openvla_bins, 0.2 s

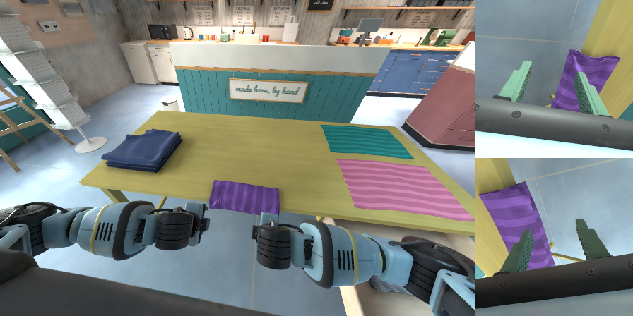R 92 237 533, 7 26 96, -13 96 -25, 60. L -119 215 556, 11 26 96, 11 -96 25, 60. Base. Head 9 43. Camera 1369, 0 -73 -68

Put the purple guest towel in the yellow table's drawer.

131 130 131 153 130 126 208 130 130 131 153 130 125 209 128 128 128 128 128
